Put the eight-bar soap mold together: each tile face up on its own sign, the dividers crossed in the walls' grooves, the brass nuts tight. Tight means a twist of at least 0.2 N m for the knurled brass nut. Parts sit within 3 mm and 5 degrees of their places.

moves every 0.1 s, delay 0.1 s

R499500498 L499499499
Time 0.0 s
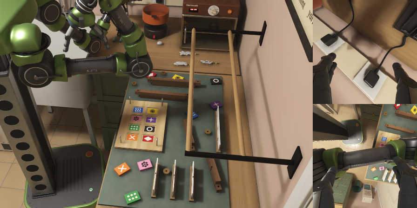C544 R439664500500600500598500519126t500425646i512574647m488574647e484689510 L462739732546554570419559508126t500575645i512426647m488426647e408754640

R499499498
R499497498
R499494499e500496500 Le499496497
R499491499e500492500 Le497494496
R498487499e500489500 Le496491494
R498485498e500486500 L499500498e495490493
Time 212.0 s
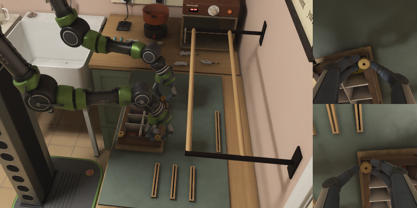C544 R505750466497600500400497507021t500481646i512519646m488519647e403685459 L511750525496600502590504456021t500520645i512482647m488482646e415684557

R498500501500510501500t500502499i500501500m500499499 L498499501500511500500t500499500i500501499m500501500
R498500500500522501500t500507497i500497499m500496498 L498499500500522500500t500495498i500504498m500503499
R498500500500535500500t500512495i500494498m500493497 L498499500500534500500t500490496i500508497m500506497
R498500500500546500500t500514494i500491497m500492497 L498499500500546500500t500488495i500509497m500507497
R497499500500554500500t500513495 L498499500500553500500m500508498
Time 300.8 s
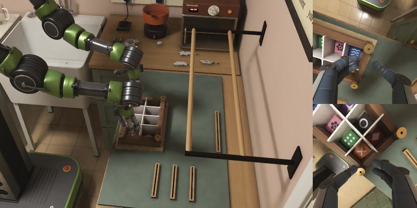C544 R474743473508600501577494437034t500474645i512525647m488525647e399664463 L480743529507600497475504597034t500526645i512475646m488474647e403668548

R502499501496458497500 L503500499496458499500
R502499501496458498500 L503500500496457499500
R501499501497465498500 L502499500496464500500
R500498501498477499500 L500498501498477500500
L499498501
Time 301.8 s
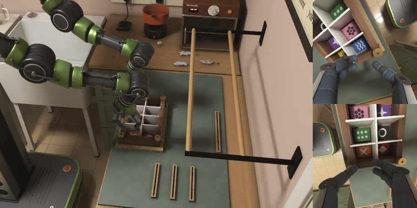C544 R475743473511599501599489491034t500474645i512525647m488525647e404658467 L482743529509600497425509566034t500526645i512475646m488474647e412661549

R498498501496463500500 L501499500496463500500
R496498501495459500500 L500499501495459500500
R495497501495458501500 L498498501495458501500
R494496500495457501500 L496497501495457502500
R494496500495457502500 L495496501496457503500
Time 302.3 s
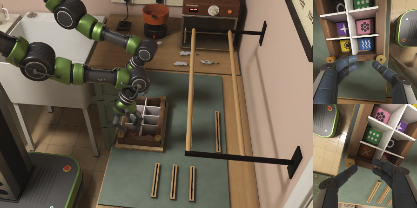C544 R475743473510599501588490546034t500474645i512525647m488525647e402661471 L483743528511599496402511515034t500526645i512475646m488474647e414659552

R494496499495457502500 L494497501496457503500
R494496500496457502500 L495496502497457503500
R494496500496457502500 L494496502497457503500
R493496500497457502500 L494496502497457504500
R493495500497458502500 L493496502497458503500
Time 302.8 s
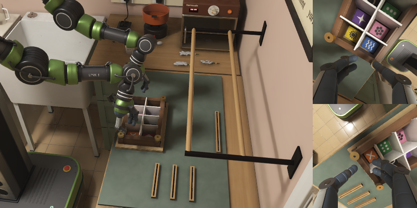C544 R473741473506600501546496589034t500474645i512525647m488525647e394668474 L481742529508600498411507455034t500526645i512475646m488474647e410665558

R493495499497458502500 L494495502497458503500
R493496499497457502500 L493496502498457503500
R494496499497457501500 L494496502498457503500
R494496500498457501500 L493496501498457503500
R494496499498457502500 L494496501498457502500
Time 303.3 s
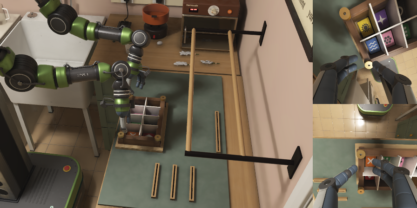C544 R471740473503600501487500599034t500474645i512525647m488525647e382676473 L479741530505600499452502412034t500526645i512475646m488474647e400674563

R494496499499457502500 L494496501499457502500
R494496499499457502500 L494496501499457502500
R494496499500457501500 L494496501499457502500
R494497499500457501500 L494496501499457502500
R494497499500458501500 L494496501500458502500
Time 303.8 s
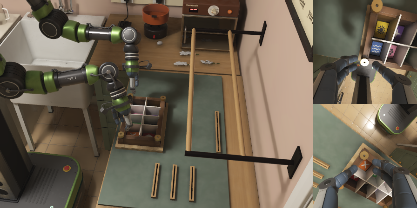C544 R469739473500600501432499573034t500474645i512525647m488525647e372682470 L477739530502600500512500401034t500526645i512475646m488474647e389680565

R494498499500458502500 L494496501500458502500
R495500499500459502500 L494497501501458502500
R495504499500462501500 L494499501501457501500
R496508499501467501500 L495500501501458501500
R496512499501474501500 L495504501501462501500
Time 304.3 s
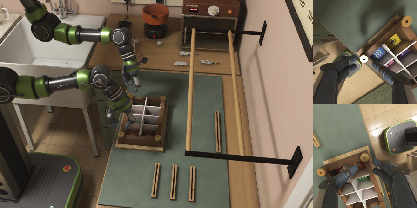C544 R467740472497600500403497526034t500474645i512525647m488525647e366684467 L475739531498600501566502425034t500526645i512475646m488474647e380684565

R497514500501481501500 L495507500501467501500
R498514500501488500500 L496512501501474501500
R499511500 L497514500501481500500
R499507500 L498514500501489500500
L498511500
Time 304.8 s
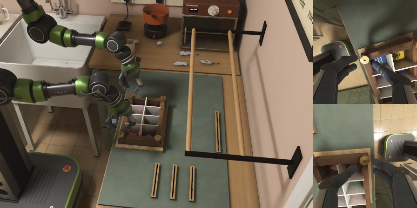C544 R467745472496600500400496508034t500474645i512525647m488525647e365685466 L474743531496600502588504453034t500526645i512475646m488474647e377685564

L498507500
hold
hold
hold
hold
R499503498t500501500i500498500m500498500 L498503499t500499500i500501500m500502499
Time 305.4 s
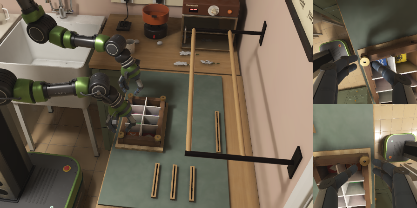C544 R467745472496600501400496508034t500474645i512525647m488525647e365685466 L474745531496600502589504455034t500526645i512475646m488474647e377685564

R498507495t500506499i500494499m500495499 L497507497500499500500t500495499i500504499m500506499
R498510494t500502500i500498500m500498500 L497511496t500499500i500501500m500502500
R499511495t500507498i500494498m500494498 L497511496t500494499i500505499m500506499
R499509497t500498500i500501500m500501500 L498510498t500499500i500501500m500501500
R499507499t500498501 L498507499t500494499i500505499m500505499
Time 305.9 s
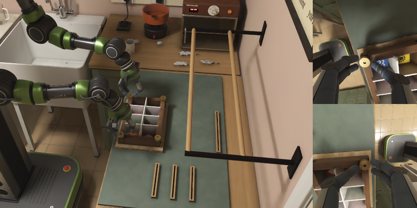C544 R467749470496600501400496508023t500480644i512520646m488520645e365685466 L473749530496600502589504455024t500521644i512479646m488480646e377685564

R499504500 L499504500t500503501i500498501m500498501
Rm500501501 Li500498501
hold
Lm500498500
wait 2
R499499500499501500500t500505500i500496500m500495500 Lt500496500i500505500m500505500
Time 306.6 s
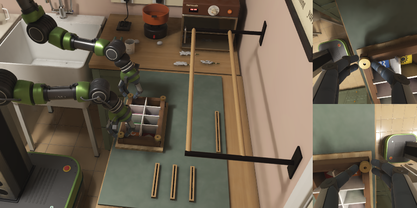C544 R467750470496600501400496508029t500476646i512522646m488523647e365685466 L473750530496600502589504455029t500524645i512478647m488478647e377685563

R499499500499502500500 L499499501500502500500m500505500
R499499500500507500500t500505500i500496500m500494500 L499499501500506500500t500495500i500505500m500505500
R499499500500513500500t500501500i500496500 L499499501500513500500t500496500i500503500m500504500
R499500500500526500500t500503499i500499500m500498499 L499500500500526500500t500497499i500502499m500502499
R498500500500538500500t500507497i500496499m500495498 L498500500500538500500t500493497i500505498m500505498
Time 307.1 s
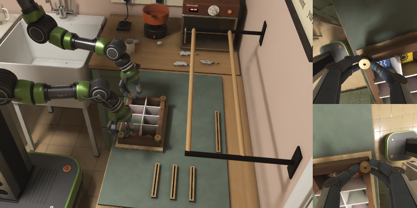C544 R467750470496600501402496522020t500480646i512517646m488517647e366684466 L473750530496600503583505444019t500520646i512483647m488483647e378685564

R498500500500548500500t500510496i500496498m500494497 L498500500499549500500t500489495i500508497m500508497
R498499499500555500500t500509497m500495498 L498499500499555500500t500489495
R498499500499561500500t500510496i500496498m500495498 L498499500499561500500t500488496i500508498m500508498
R498499500499566500500t500510496i500494498m500494498 L498499500499566500500
R498498500499570500500t500512496i500493498m500493498 L498499500499570500500
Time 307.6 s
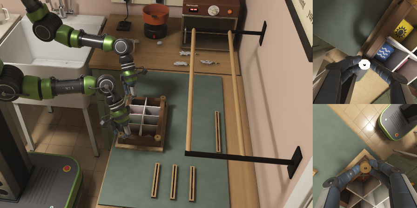C544 R467751470497600504445495584017t500482645i512517646m488516646e374681470 L473751530499600505520505402016t500518644i512485646m488485646e386681564

R498498500499573500500t500511496 L498499500499573500500
R498498500499574500500 L498499500499574501500i500508497m500508497
R498498501499573501500 L498499500499572501500
R498498500500564501500 L497498500500563501500
R498498501500551501500 L497498500500551501500
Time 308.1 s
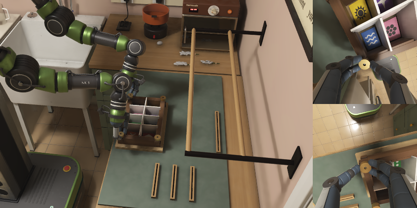C544 R466751470502600504542496591017t500482645i512517646m488516646e390671472 L473751530503600503428505431016t500518644i512485646m488485646e402672560

R498498501500532501500 L498498500500533501500
hold
hold
hold
R499498501500501500500
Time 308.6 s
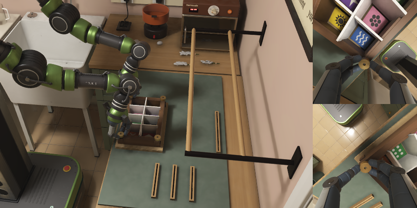C544 R466751470502600503565496576017t500482645i512517646m488516646e394668471 L473751530503600502411504454016t500518644i512484646m488485646e406669558

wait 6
L499498501
hold
hold
Rt500518492i500487495m500488495 Lt500482493i500515494m500513495
R499498501501502500500t500526486i500480491m500481491 L499498500500503500500t500474487i500522490m500520491
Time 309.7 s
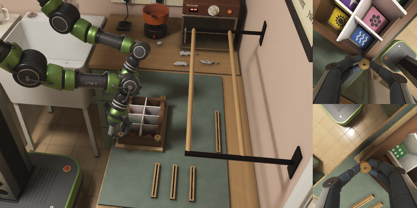C544 R466751470502600503566497575016t500482644i512516646m488515646e394668471 L473750530503600502411504454016t500518644i512484646m488485646e406669558

R499498501501513500500t500527486m500481491 L499498500500514500500m500521490
R499498501500526500500i500479491m500481492 L499498501500526500500t500473486i500522489m500522490
R499498501500536500500 L499498501500536500500i500522490
R498498501500538500500 L498498501500538500500
R498497501500529500500 L498498501500529500500
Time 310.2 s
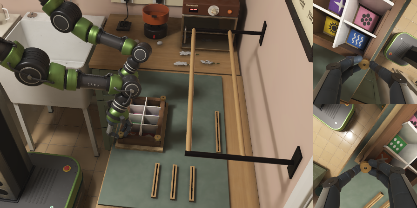C544 R466751470503600502587496550015t500483644i512516645m488514645e398664470 L473751530504600501401504485014t500517644i512486646m488485646e409665555

L498497500500517500500
hold
hold
hold
hold
hold
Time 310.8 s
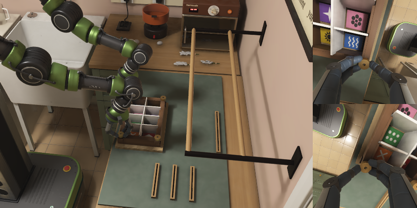C544 R466751470503600502593496537015t500483644i512516645m488514645e399664469 L473751530504600500400504499014t500517644i512486646m488485646e410664554

R499498501500514500500 L499498501500512500500
R499498501500527500500 L499498501500521500500
R499498501500537500500 L498498501500521500500
R499497501500539500500
R499497500500529500500
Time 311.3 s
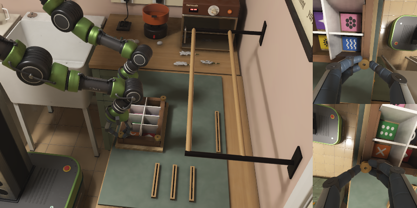C544 R466751471504600500600496505015t500483644i512515645m488515646e401662467 L473751530504600499402504518014t500517644i512485646m488485646e410663553

hold
R499498499t500526487i500482491m500478490
hold
hold
hold
R499498499500512499500 L498498499500512500500
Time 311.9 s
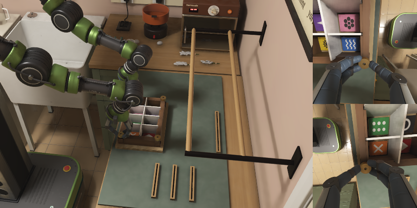C544 R466751471503600500600497491014t500483644i512514645m488516646e401662466 L473751530504600499402504520014t500517644i512485646m488486646e410663553

R499498499500521499500 L499498500500521500500
R499498499500521500500 L498498499500520500500t500474487i500524489m500520491
hold
hold
Li500525488m500517492
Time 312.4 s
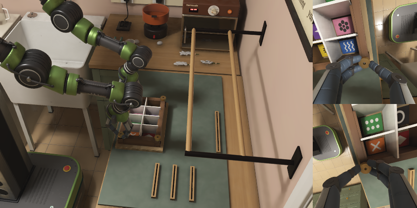C544 R466751471503600499596497473014t500483644i512513645m488516646e400663465 L473751531504600499407504537014t500517644i512484646m488488645e410663551

L498498498500502500500
hold
hold
hold
R499498499500512499500
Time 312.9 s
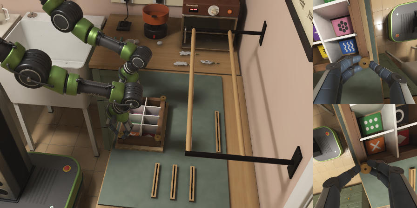C544 R466751471503600499596497472014t500483644i512513645m488516646e400663465 L473751531503600499408504538014t500517644i512484646m488488645e410663551

R499498499500522499500
R499498499500521499500
hold
R498498498501506500500
Ri500483493m500476489 Li500526487
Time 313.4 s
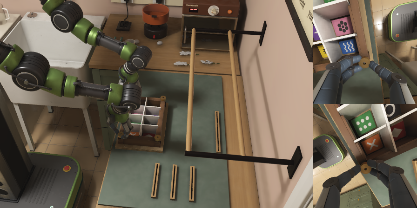C544 R466751471504600498589496454015t500483644i512513645m488517646e398665464 L473751531503600499408504538014t500517644i512484646m488488645e410663551

hold
hold
Rt500514495i500491496m500488495 Lt500486495i500514495m500508497
R499498499500500500500t500499500i500499500m500499500 L498498498500500500500t500499500i500501500m500501500
Rt500499500i500501500m500501500 L498497498500499500500t500501500i500499500m500499500
R498498499500496500500t500498500i500502500m500502500 L497497498500495500500t500502500i500498500m500497500
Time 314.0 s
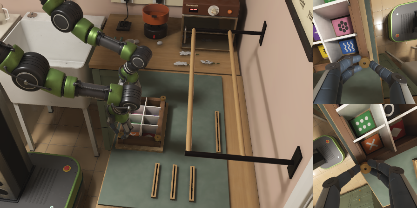C544 R466750471503600499588496453019t500481644i512515646m488518647e398665463 L473750531503600499407504538017t500519645i512482647m488487646e411663551

R498498499500478499500 L497498498500478499500t500502499i500497499m500497499
R498499499500461499500 L497499498500462499500t500502499m500498499
R498499499500464500500i500501499m500501500 L497500500500464500500i500498500
R497499500500478501500t500501499 L498499501
L498499501t500499500
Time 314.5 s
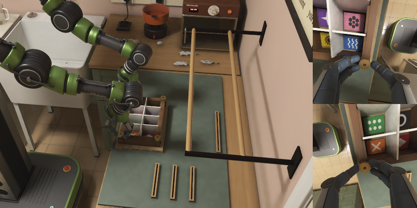C544 R466750470504600500599496488022t500479644i512517645m488519646e400663466 L473750530504600500400504502023t500522644i512480646m488483646e410664554

Ri500499500 Lt500498500
Rt500501499 L498499500500499500500
hold
Lm500501500
Rt500501500
Lt500499500m500502500
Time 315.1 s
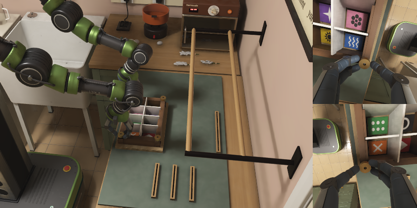C544 R466750470504600500599496490022t500480644i512517645m488520646e401662466 L473750530504600500400504500022t500520644i512479646m488483646e410664554

Rt500496502i500503501m500496500 Lt500499501i500504500m500498501
Lt500503501i500505500
R498499500499500499500m500495500 Lt500503501i500505500
Rm500499500 Li500505500
R498499500t500511496i500493498m500492497 Lt500495499i500504499m500504499
Rt500522491i500484494m500484493 Lt500483494i500512495m500513496
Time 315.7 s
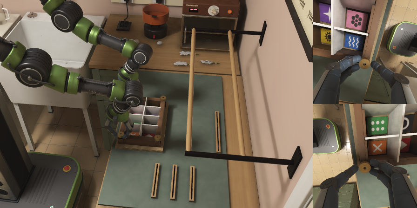C544 R466751470504600500599496490025t500476645i512520646m488516647e400663466 L473750530504600500400504500023t500522645i512484647m488481646e410664554

R498498500500503500500t500528486i500478491m500478490 L498499501500503500500t500474488i500520491m500520492
R498498500500514500500t500519492i500486495m500483493 L498499501500514500500t500480491i500517492m500515494
R499498501500527500500 L498498501500527500500t500484493i500515494m500513495
R499498501500537500500t500520491i500485494m500482492 L499498501500537500500t500483492i500516493m500514494
R499498500500540500500t500523489i500483493m500479490 L499498501500540500500t500480491i500518492m500516493
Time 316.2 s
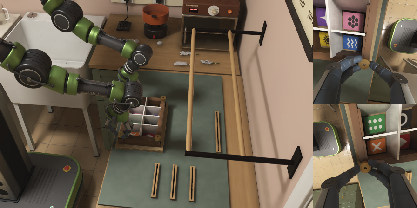C544 R466751471504600499596496473015t500482643i512514645m488514646e399664465 L473751530504600500402504518015t500518644i512485646m488485645e410663552

R498498500501530500500t500524488m500477489 L498498500500530500500t500477489i500521491m500517493
R498498499501517500500 Lt500476488i500523489m500516493
L497498499500507500500i500524489
hold
hold
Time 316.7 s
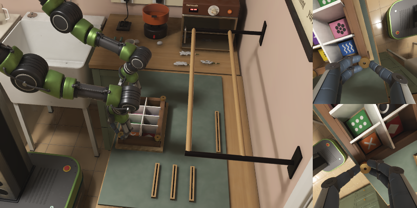C544 R466751471503600498583496445015t500482643i512513644m488515646e396666463 L473751531503600498412504547014t500517643i512483646m488488644e410663551

hold
hold
Li500526488m500513494
R498497498
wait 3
Rt500513495i500492497m500487495
Rt500499500i500499500m500499500
Rt500499500i500501500m500501500
Rt500498500i500503500m500503500
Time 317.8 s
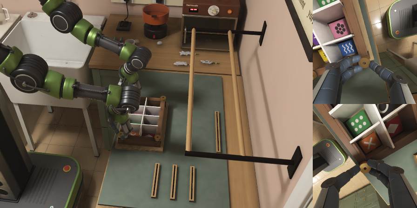C544 R466750470503600498583496445018t500480644i512514645m488516646e396667463 L473751531503600498412504547014t500517643i512483646m488488644e410664551

Rt500498500i500503500m500504500 L498498498
Rt500492500i500511500m500511500
Rt500485501i500517501m500514500
Rt500489501i500514501m500512500
Rt500495501
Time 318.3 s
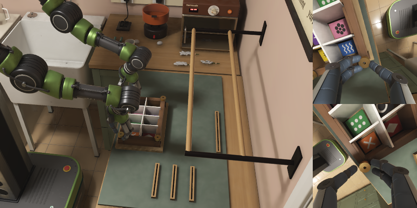C544 R466750470503600498583496444042t500469644i512528646m488528646e396667463 L473751531503600498412504547014t500517643i512483646m488489644e410663551

hold
Rt500500501
hold
R498497500
R498496500
R498493500500501499500
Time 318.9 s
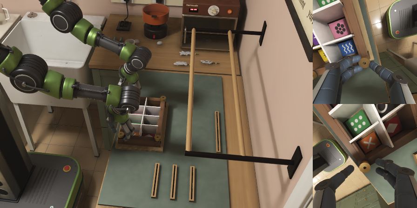C544 R466750470503600498583496444050t500466646i512532646m488533646e396667463 L473751531503600498412504547014t500517643i512483646m488489644e410663551

R499489501500501497500
R500486502500502493500
R500483503500503488500
R498480501501503483500
R493476497502502479500
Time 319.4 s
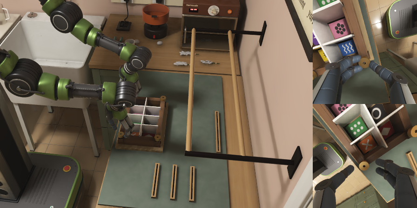C544 R467744471515599498580487442050t500466646i512532646m488533646e387674463 L473751531503600498412504547014t500517643i512483646m488489644e410663551

R489472491502500477500 Lt500477489i500526487
R484467486503498476500
R484468484502497479500
R486474486502496484500
R490482490501497489500
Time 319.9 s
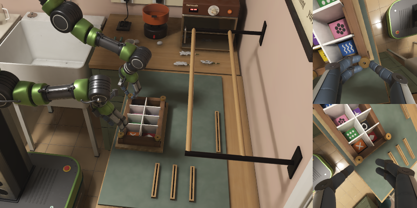C544 R463732467544590502574465442050t500466646i512532646m488533646e365684461 L473751531503600498412504547014t500517643i512483646m488488644e410663551

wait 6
Li500527487m500512495
R499500500
hold
hold
hold
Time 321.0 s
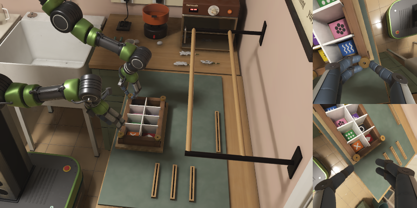C544 R462730465548588503573462443050t500466646i512532646m488533646e362686461 L473751531503600498412504547015t500518643i512483646m488488645e410663551

Lt500482492i500521490m500509496
Lt500494498i500507498m500503499
Lt500501500i500499500m500499500
Lt500502500i500498500m500498500
Lt500503500i500497500m500497500
Lt500503500i500496500m500497500
Lt500514501i500487500m500483501
Li500488500m500479500
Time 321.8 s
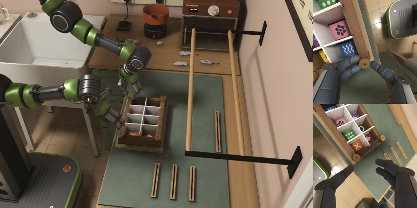C544 R462730465548588503573462443050t500466646i512532646m488533646e362686461 L473750530503600498412504548029t500525644i512476647m488480646e410663550

Lt500509501i500491500m500485501
Lm500495501
hold
Lm500501500
L498498500500501500500
L498498500500507500500
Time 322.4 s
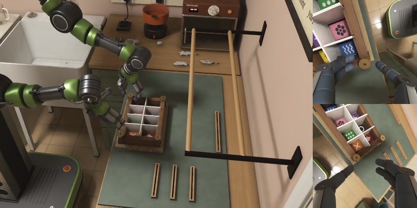C544 R462730465548588503573462443050t500466646i512532646m488533646e362686461 L473750530503600498412504548049t500534645i512468647m488467647e410663550

L498499501500514500500
L498499501500520500500
L498499501500522500500
L499499501500522499500
L499499501500522499500
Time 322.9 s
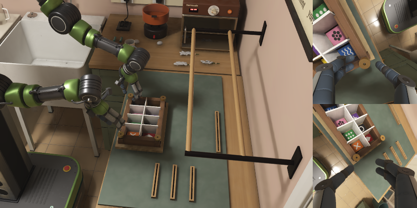C544 R462730465548588503573462443050t500466646i512532646m488533646e362686461 L473750530503600497427504568049t500534645i512468647m488467647e408665550

L499499501500522500500
L499499501500523500500
L499499501500522500500
L499499501500521500500
R499499501 L499497500500515500500
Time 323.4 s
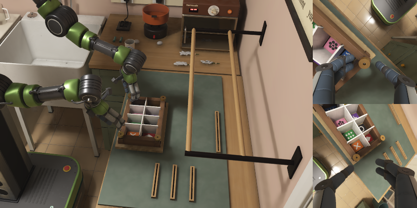C544 R462730465548588503573462443050t500466646i512532646m488533646e362686461 L473750530502600496452504587049t500534645i512468647m488467647e404668549

L498496500
L499492501500503499500
L499487502500501498500
L500482505498500494500
L499478508496500489500
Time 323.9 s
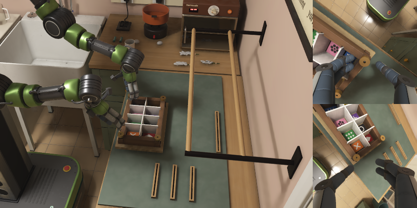C544 R462730465548588503573462443050t500466646i512532646m488533646e362686461 L473747531503600496458505591049t500534645i512468647m488467647e401670550

L495474515494497482500
L489471520492494477500
L483469524491491475500
L480469524491490476500
L482474520492491481500
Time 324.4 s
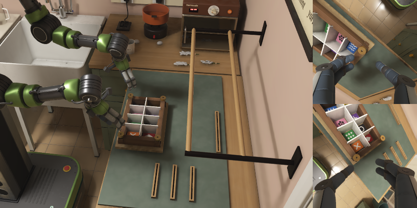C544 R462730465548588503573462443050t500466646i512532646m488533646e362686461 L470735538533594487456527586049t500534645i512468647m488467647e379684561

L486481515494493486500
L492489508496496492500
hold
L498498501
hold
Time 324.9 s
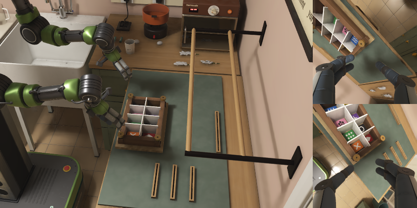C544 R462730465548588503573462443050t500466646i512532646m488533646e362685461 L467730541545588484455538581049t500534645i512468647m488467647e369687565

hold
hold
hold
hold
L499500501
hold
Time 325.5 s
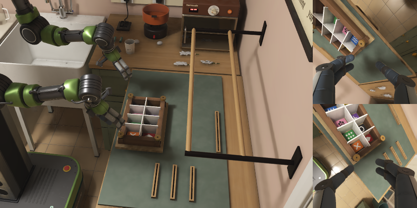C544 R462730465548588503573462443050t500466646i512532646m488533646e362685461 L467730542545588484455538581049t500534645i512468647m488467647e369687565

hold
hold
hold
hold
hold
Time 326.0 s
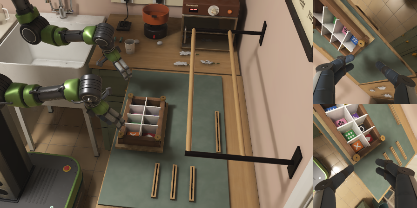C544 R462730465548588503573462443050t500466646i512532646m488533646e362685461 L467730542545588484455538581049t500534645i512468647m488467647e369687565

done
